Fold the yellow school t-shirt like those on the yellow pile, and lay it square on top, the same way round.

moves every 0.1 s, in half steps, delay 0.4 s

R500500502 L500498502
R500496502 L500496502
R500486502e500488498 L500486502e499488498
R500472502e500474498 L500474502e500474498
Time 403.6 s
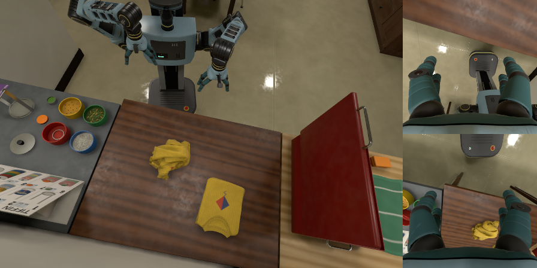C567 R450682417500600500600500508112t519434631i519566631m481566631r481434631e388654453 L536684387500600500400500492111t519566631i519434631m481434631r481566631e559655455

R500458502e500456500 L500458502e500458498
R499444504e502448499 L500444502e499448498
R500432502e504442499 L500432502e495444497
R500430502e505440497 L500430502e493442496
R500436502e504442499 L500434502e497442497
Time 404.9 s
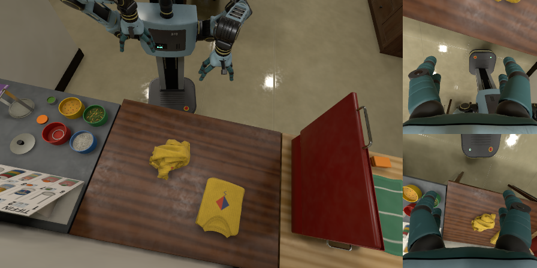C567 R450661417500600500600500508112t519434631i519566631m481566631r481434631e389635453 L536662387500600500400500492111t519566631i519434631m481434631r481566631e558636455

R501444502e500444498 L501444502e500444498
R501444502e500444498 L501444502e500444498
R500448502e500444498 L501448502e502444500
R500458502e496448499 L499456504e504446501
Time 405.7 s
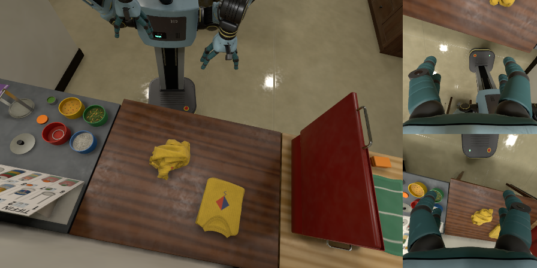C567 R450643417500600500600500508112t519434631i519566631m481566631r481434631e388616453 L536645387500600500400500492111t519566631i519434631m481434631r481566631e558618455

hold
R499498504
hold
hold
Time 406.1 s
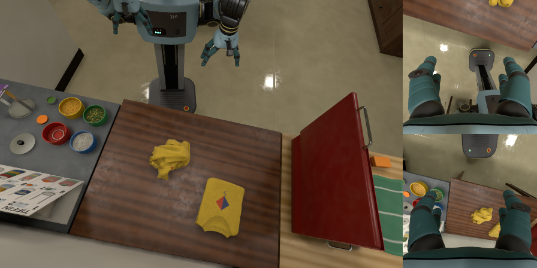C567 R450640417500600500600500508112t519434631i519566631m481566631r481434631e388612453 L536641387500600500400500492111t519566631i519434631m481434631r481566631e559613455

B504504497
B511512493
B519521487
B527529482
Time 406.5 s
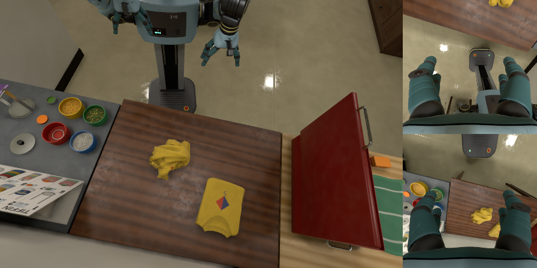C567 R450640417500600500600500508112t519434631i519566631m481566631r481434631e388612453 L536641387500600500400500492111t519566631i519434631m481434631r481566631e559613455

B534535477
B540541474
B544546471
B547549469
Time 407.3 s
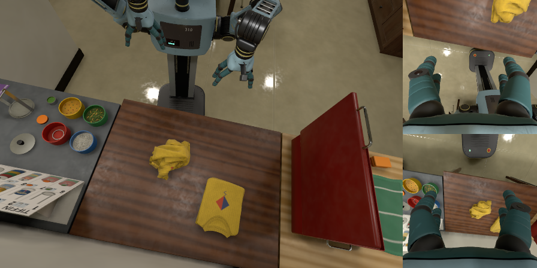C567 R465640399500600500600500497112t519434631i519566631m481566631r481434631e406612442 L548641360500600500400500503111t519566631i519434631m481434631r481566631e576613429

B539541473
B533535477
B527529482
B519521487
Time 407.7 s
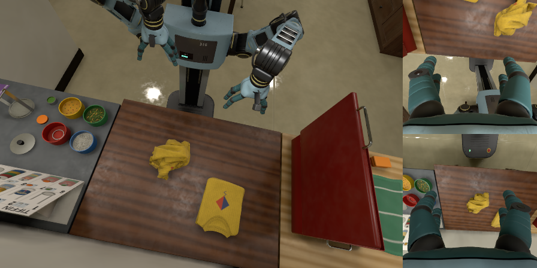C567 R478640382500600500599500488112t519434631i519566631m481566631r481434631e422612431 L557641336500600500401500512111t519566631i519434631m481434631r481566631e590613401

B511512493
hold
hold
hold
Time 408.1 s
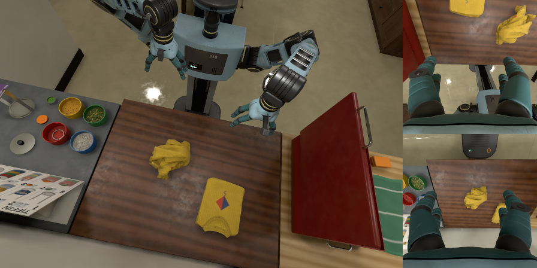C567 R486640370500600500598500482112t519434631i519566631m481566631r481434631e433612421 L561641318500600500402500518111t519566631i519434631m481434631r481566631e599613381

hold
R503500497
hold
hold
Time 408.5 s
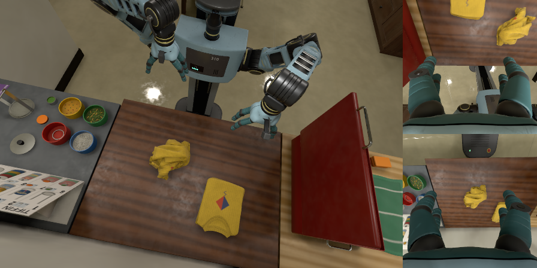C567 R486640369500600500598500481112t519434631i519566631m481566631r481434631e435612419 L561641317500600500402500519111t519566631i519434631m481434631r481566631e601613377

hold
L496518472489500502500e509516479
L495538439481500504500e515532462
L494558412474500506500e516540457
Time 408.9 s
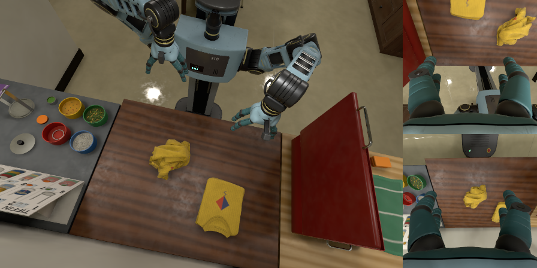C567 R486640368500600500598500481112t519434631i519566631m481566631r481434631e436612419 L561641316500600500402500519111t519566631i519434631m481434631r481566631e601613376

L494562402470500505500e513536462
L494564402468500505500e513538462
L491562404466502505500e512538466
L491562404466502506500
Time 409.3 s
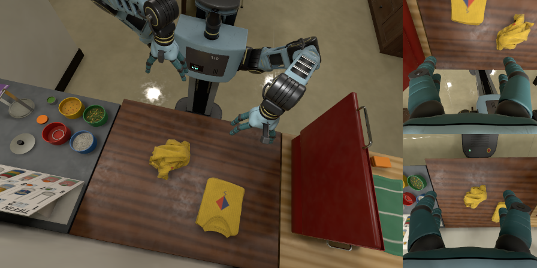C567 R486640369500600500598500481112t519434631i519566631m481566631r481434631e436612419 L560644311499600495402500519111t519566631i519434631m481434631r481566631e602615374

L491562404466502506500
L492562402468500507500
L493560406468500507500e501540467
L495544433476500505500e502534474
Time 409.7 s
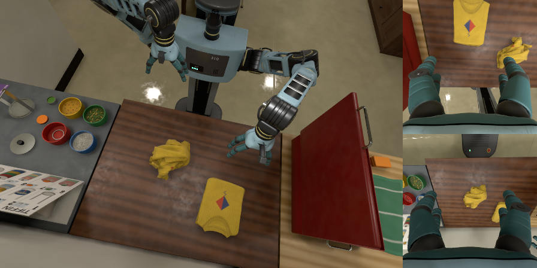C567 R486640368500600500598500481112t519434631i519566631m481566631r481434631e436612419 L559655295496598478402500519111t519566631i519434631m481434631r481566631e604621368

hold
hold
L500500500
hold
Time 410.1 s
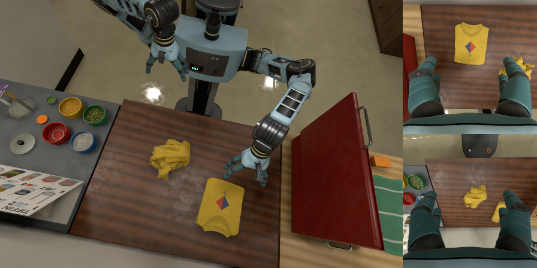C567 R486640368500600500598500481112t519434631i519566631m481566631r481434631e436612419 L558665279493592463402500519111t519566631i519434631m481434631r481566631e604627363

hold
R486528480t500512500i500488500m500488500r500512500e483520476 L480518524504500499500t500488500i500512500m500512500r500488500
R475558459e471532465 L462538551509500498500
R462582442t500511500i500489500m500489500r500511500e464540459 L447554570515500497500t500489500i500511500m500511500r500489500
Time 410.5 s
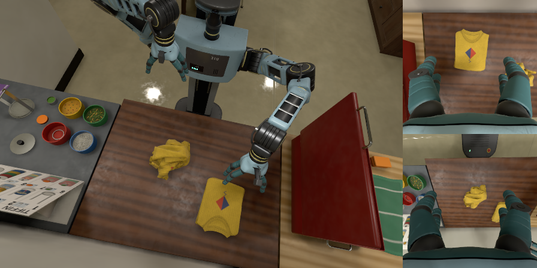C567 R486640368500600500598500481112t519434631i519566631m481566631r481434631e436612419 L558667276492591459402500519111t519566631i519434631m481434631r481566631e605629361

R457590437t500510499i500490499m500490499r500510499e469538466 L441560577517500496500t500489499i500510499m500510499r500490499
R457592437t500511500i500490500m500490500r500510500e472536469 L440560581517500496500t500489500i500511500m500511500r500489500
R459592437t500511500i500489500m500489500r500511500e476534470 L442560581517500498500t500489500i500511500m500511500r500489500
R459592437t500510500i500489500m500489500r500511500e481534469 L442560581517500498500t500495500i500512500m500512500r500488500
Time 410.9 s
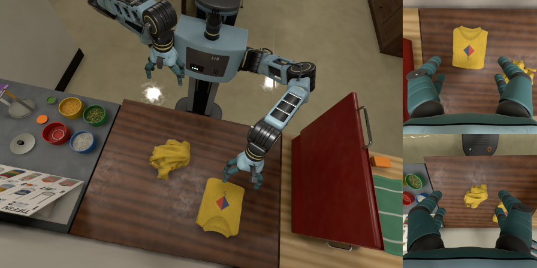C567 R484645365500600500598500481094t519445631i519556632m481556632r481444632e434614417 L554670280493592461402500519095t519555631i519444632m481444632r481556631e605629361

R459592437t500504500i500496500m500496500r500504500e482534469 L444562582519500498500t500495500i500504500m500504500r500496500
R457592437t500504500i500496500m500496500r500504500e487536468 L443562579519500496500t500495500i500504500m500504500r500496500
R457592437t500502500e489536467 L443562579519502498500t500497500i500504500m500504500r500496500
R457592437t500508499i500487499m500487499r500513499e492536463 L441560579519500498500t500490499i500517498m500517498r500483498
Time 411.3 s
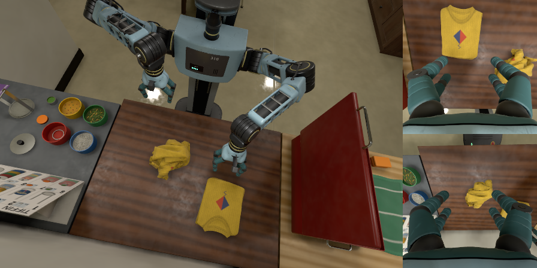C567 R477660354500600501598500481070t519458631i519544631m481544631r481456631e429620411 L545680292495595469402501519070t519542631i519456631m481456631r481544631e604628362

R457592437t500503500i500496500m500496500r500504500e494536462 L442560581517500498500t500496500i500505500m500505500r500495500
R458592435t500499500i500500499m500500499r500500499e497536460 L442560581517500498500t500501500i500498500m500498500r500502500
R460592435i500504500m500504500r500496500e501538459 L442562581517500498500
R460592435e504538458 L443562579517500498500
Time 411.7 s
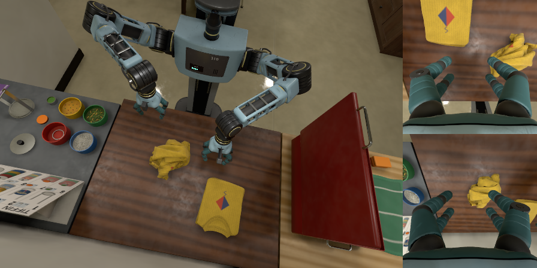C567 R470675343500600501598500481060t519463631i519539631m481539631r481461631e426625406 L536690305496598479402500519059t519538631i519462631m481462631r481538631e601628361

R460590435i500501500m500501500r500499500e508540457 L443562579519500498500
R458590435e508546455 L443562579519500496500
R461586438e504560454 L446558576517502498500
R471562456 L461542555513500499500
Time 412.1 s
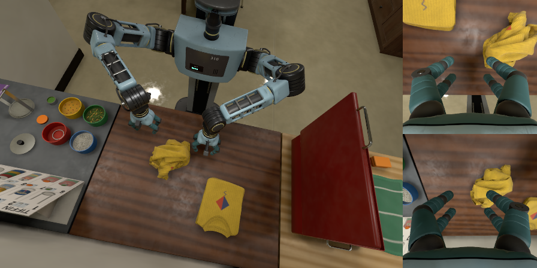C567 R464690333500600501598500481056t519464631i519536631m481536631r481464631e426631400 L526700318498599488402500519056t519536631i519464631m481464631r481536631e595629359

R485534476
L495506513
hold
hold
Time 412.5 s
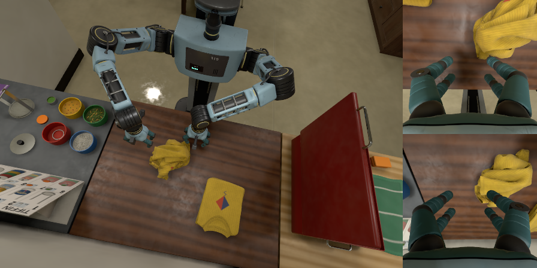C567 R457704322500600501598500481057t519463631i519537631m481537631r481463631e427638393 L517710330500600498402501519057t519537631i519463631m481463631r481537631e587632356

hold
hold
hold
hold
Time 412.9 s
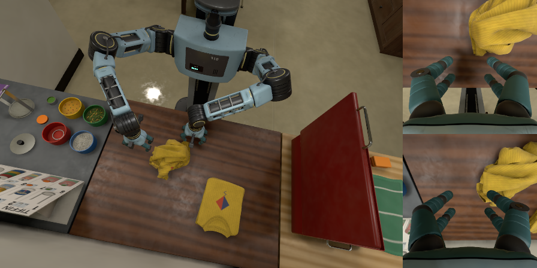C567 R455707320500600500598500481057t519463631i519537631m481537631r481463631e426642391 L515712333500600500402500519057t519537631i519463631m481463631r481537631e584633356

R503496505 L503498503
hold
hold
hold
hold
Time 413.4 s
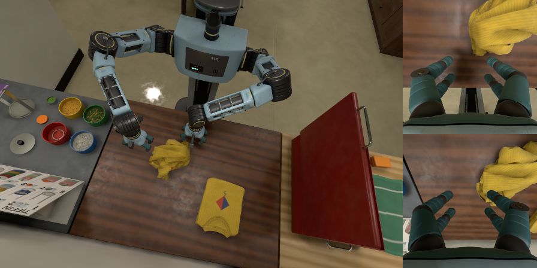C567 R455707320500600500598500481057t519463631i519537631m481537631r481463631e427642391 L515712333500600500402500519057t519537631i519463631m481463631r481537631e584633356

R503504497497488497500t500512500i500488500m500488500r500512500 L501506504500504500500t500495500i500505500m500505500r500495500
R504508493491476494500 L501514506500506500500
R504512491487464493500t500512500i500488500m500488500r500512500 L498520508500510500500t500495500i500505500m500505500r500495500
R505512489486460491500t500503499i500496499m500496499r500504499 L496522507500510500500i500504500m500504500r500496500
R503514488486458491500t500511497i500483495m500483495r500517495 L496522507500510500500t500491499i500513498m500513498r500487498
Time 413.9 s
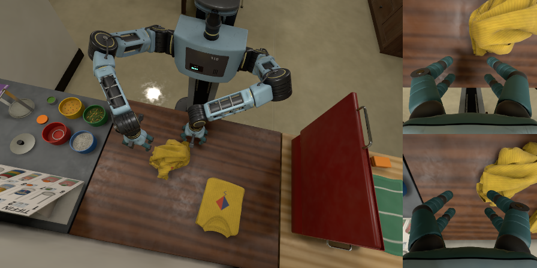C567 R456707320500600500598500481057t519464631i519537631m481537631r481463631e426642391 L515712333500600500402500519057t519537631i519463631m481463631r481537631e585633356

R505514489486458491500t500502500i500497500m500497500r500503500 L496522509500510500500t500497499i500505499m500505499r500495499
R505512489486458491500t500510497i500484495m500484495r500516495 L498524510500510500500t500501500i500499500m500499500r500501500
R505514489487458493500t500498501i500503502m500503502r500497502 L498524510500510500500i500495501m500495501r500505501
R503512488485458493500t500506499i500491498m500491498r500509498e491516502 L498522508500510500500
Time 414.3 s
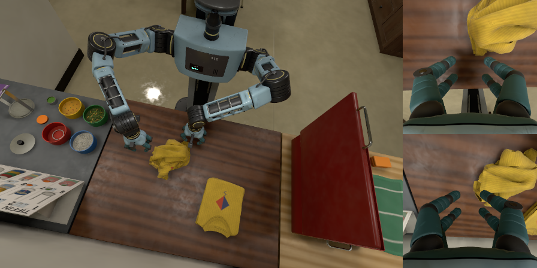C567 R456709319505600494600495500032t519476631i519525631m481525631r481475631e424644392 L515715333500600500403500524046t519531631i519469631m481469631r481531631e584634355

R503514488486458491500t500496502i500506503m500506503r500494503 L498522508500510500500
R503512488486458491500 L498522508500508500500
R503512488486458491500 L498522508500508500500
R503514486486458491500 L498522508500510502500
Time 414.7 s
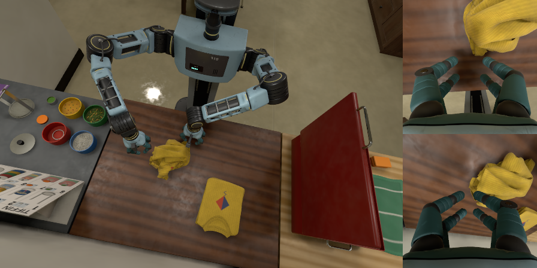C567 R457711316512599489597491524016t519483629i519515629m481515629r481485629e422647393 L514719335500600500404500529043t519530631i519471631m481471631r481529631e583635354

R505514487486458491500 L496522507500510502500
R505514487488460491500i500501500m500501500r500499500 L498522508500510502500
R505512489487460493500 L498524508500510500500
R503512488485460493500 L498524508500510500500
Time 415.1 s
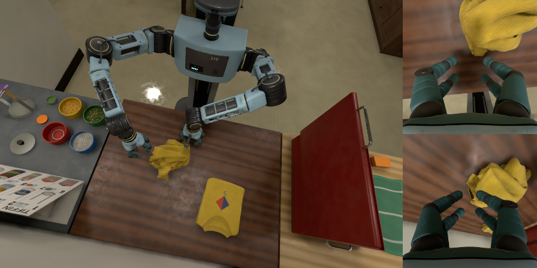C567 R457713314520597485588489547022t519480631i519519631m481519631r481481631e420650394 L513723336501600500406500534044t519530631i519470631m481470631r481530631e582637353

R503514488486458491500e502522490 L498522508500510500500
R503514486486458491500 L496522507500508500500
R503514486486458491500 L496522507500508500500
R505514487486458491500 L496522507500510500500
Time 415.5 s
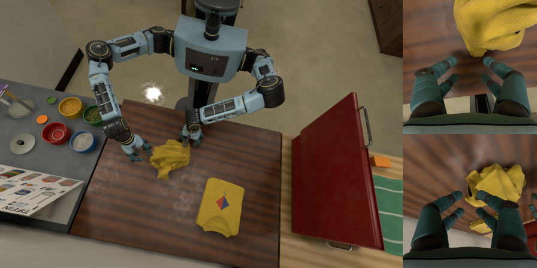C567 R458716311528595484574489566024t519480631i519520631m481520631r481480631e419655393 L513727337500600500408500539044t519530631i519470631m481470631r481530631e581639353

R505512487486458491500 L498522508500510500500
R505512487486458491500 L498522508500510500500
R505514487485458493500 L498522508500510500500
R505514487485460493500 L498522508500510500500
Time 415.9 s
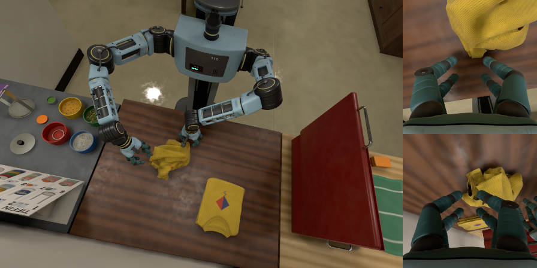C567 R458718309537592485556492583024t519480631i519520631m481520631r481480631e419658392 L512731338500600500410500544044t519530631i519470631m481470631r481530631e579641352

R505514489487462493500 L498522508500508502500
R504508493491472494500 L499516506500506502500
R503504497
hold
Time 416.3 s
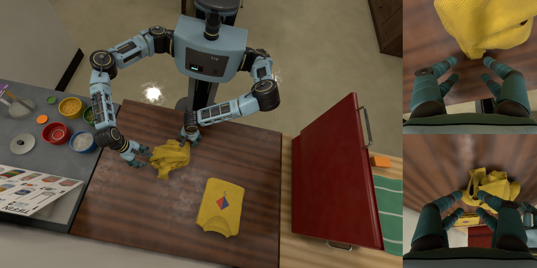C567 R458720307545589487534496594024t519480631i519520631m481520631r481480631e421663389 L511734339501600500413500549044t519530631i519470631m481470631r481530631e578643351

hold
hold
hold
R506510501e507496496 L501504502
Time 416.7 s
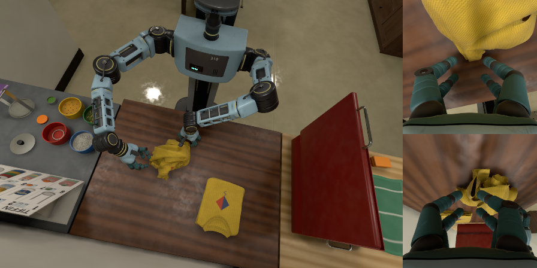C567 R459722305549586490520500598024t519480631i519520631m481520631r481480631e423666387 L511737339500600500414500552044t519530631i519470631m481470631r481530631e577645351

R512522501e508504492 L501508502e490504500
R516532500 L500512502
R516536500 L500514500
R516538500 L500516500
R516538500498498501500 L500516500498500500500
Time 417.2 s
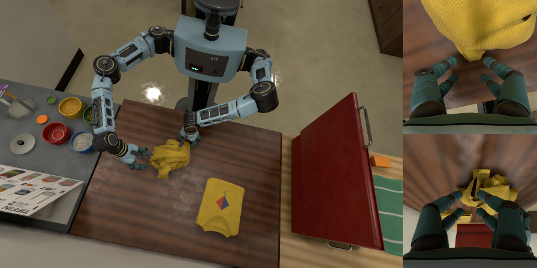C567 R459723305549586490520500598024t519480631i519520631m481520631r481480631e423666387 L511737339500600500414500552044t519530631i519470631m481470631r481530631e577645351

R516538500 L500514500
R516538500 L498514501
R516538500 L498514501
R516536502 L500514502
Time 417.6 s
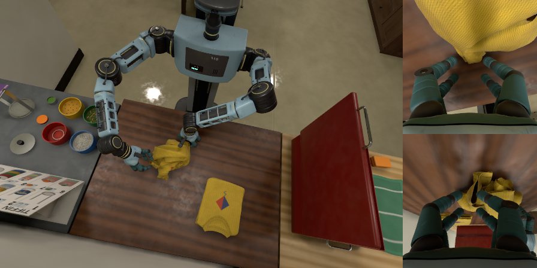C567 R461729305549586490520500598024t519480631i519520631m481520631r481480631e424668385 L510740339500600500414500552044t519530631i519470631m481470631r481530631e576645351

R512526501 L500510500
L502506500
hold
hold
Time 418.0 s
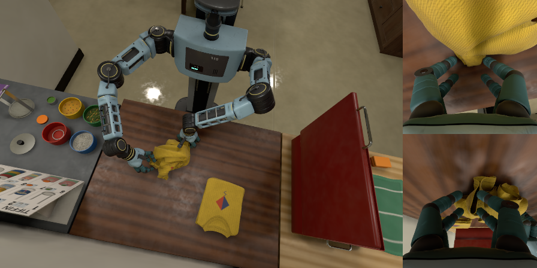C567 R464735304549587490519500598024t519480631i519520631m481520631r481480631e426671384 L510742339500600500414501552044t519530631i519470631m481470631r481530631e574647350

hold
L501500502
L501502502
L501506502
L502508500
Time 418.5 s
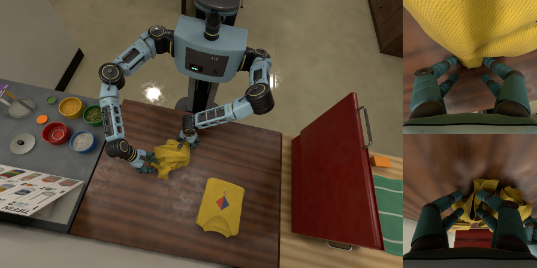C567 R465738304549587490519501598024t519480631i519520631m481520631r481480631e427673384 L510743339500600499414501552044t519530631i519470631m481470631r481530631e574648350

L502508500
L502508500
L501508502
L501508502
L501508502
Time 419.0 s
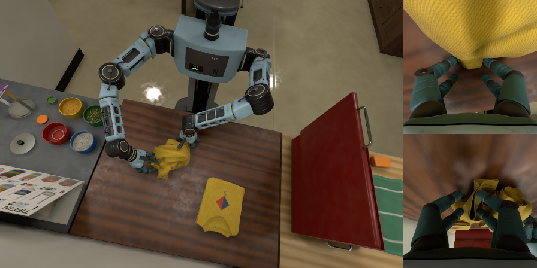C567 R465738304549587490519501598024t519480631i519520631m481520631r481480631e427673384 L510744339500600499414501552044t519530631i519470631m481470631r481530631e574648350

L501508502
L502508500
L502510500r500501500
L502498500
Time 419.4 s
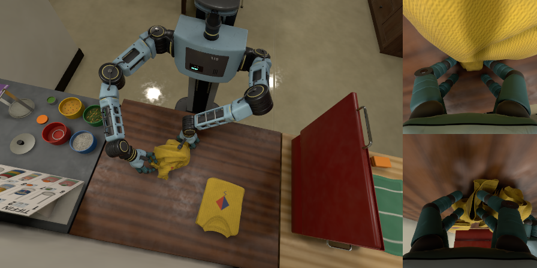C567 R465738304549587490519501598024t519480631i519520631m481520631r481480631e427673384 L510746339500600500414501552044t519530631i519470631m481470631r481530631e573649350

Li500499500m500499500
hold
Lr500502500
hold
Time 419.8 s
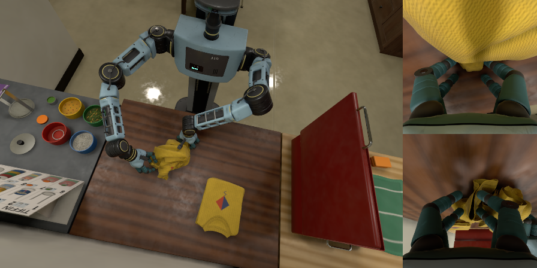C567 R465738304549587490519501598024t519480631i519520631m481520631r481480631e427673384 L510746339500600500414500552044t519530631i519470631m481470631r481530631e573650350

Lr500501500
R503498503t500505500i500495500m500495500r500505500 Lt500495500i500505500m500505500r500495500
R506498501 Lr500495500
R508498500t500505500i500495500m500495500r500505500 L503500503t500495500i500505500m500505500
R510498500t500505500i500495500m500495500r500505500 Lt500495500i500505500m500505500r500495500
R510498500t500505500i500495500m500495500r500505500 Lt500495500i500505500m500505500r500495500
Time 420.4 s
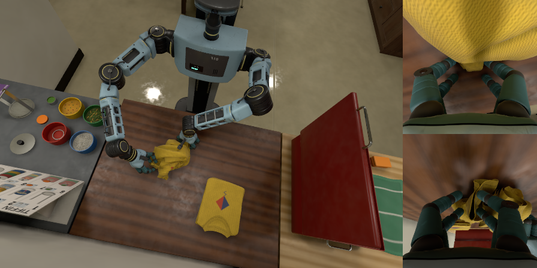C567 R465738304549587490519501598024t519480631i519520631m481520631r481480631e427673384 L510746339500600500414500552045t519530631i519469631m481469631r481531631e573649350

Rt500505500i500495500m500495500r500505500 Lt500495500i500505500m500505500
Rt500505500i500495500m500495500r500505500 Lt500495500i500505500m500505500r500495500
Rt500505500i500495500m500495500r500505500 Lt500495500i500505500m500505500r500495500
Rt500505500i500495500m500495500r500505500 Lt500495500i500505500m500505500
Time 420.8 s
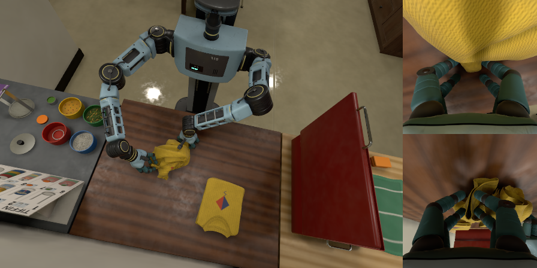C567 R465738304549587490519501598012t519486631i519514631m481514631r481486631e427673384 L510746339500600499414501552034t519525631i519475631m481475631r481526631e573649350

Rt500505500i500494500m500495500r500505500 Lt500495500i500505500m500505500r500495500
Rt500506499i500493499m500494499r500506499 Lt500495500i500505500m500505500r500495500
Rt500502499i500497499m500492499r500508499 Lt500495500i500505500m500505500
Rt500508496i500489495m500490495r500510495 Lt500495500i500505500m500505500r500495500
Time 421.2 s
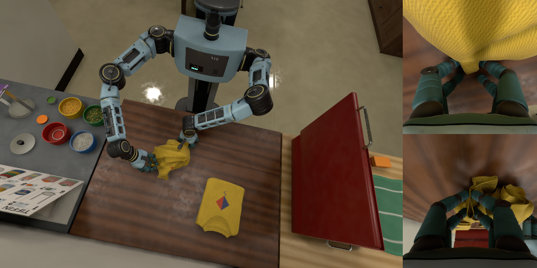C567 R466738304549587490519501598001t519492631i519509631m481509631r481491631e427673383 L510746339500600499414501552022t519518631i519480631m481480631r481521631e573649350

Rt500518491i500474486m500475486r500525486 Lt500495500i500505500m500505500r500496500
Rt500526484i500463474m500463473r500536473 Lt500495500i500506500m500505500r500496500
Rt500529481i500460469m500460469r500540469 Lt500495500i500506500m500505500r500495500
Lt500494500i500507499m500505500
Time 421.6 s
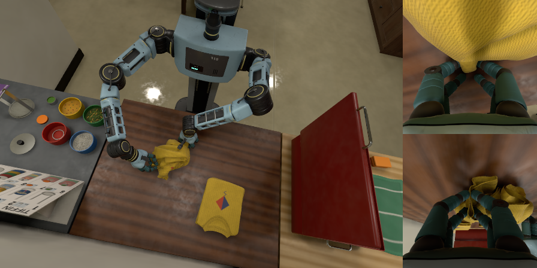C567 R466738304549587490519501598000t519493633i519509633m481508633r481492633e427673383 L510746339500600499414501552011t519512631i519485631m481486631r481516631e573649350

Rt500528482 Lt500493499i500508499m500505500r500495500
Rt500526483 Lt500497499i500504499m500505500r500495500
Li500504498m500506500r500495500
Ri500459469 Lr500494500
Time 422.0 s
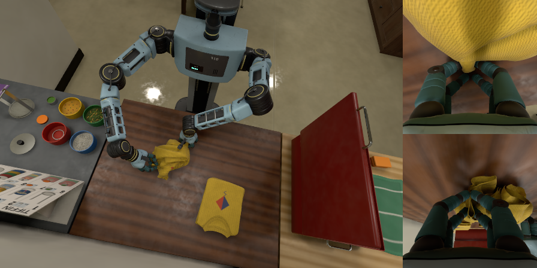C567 R466738304549587490519501598000t519494632i519508632m481508633r481492633e427673383 L510746339500600499414501552004t519508632i519488632m481491631r481511631e573649350

Rt500525484 Lr500493499
Lt500496498i500506498m500505498r500496498
Lt500486493i500520491m500519489r500482490
Lt500478487i500533480m500532478r500469479
Lt500472482i500540471m500539469r500462470
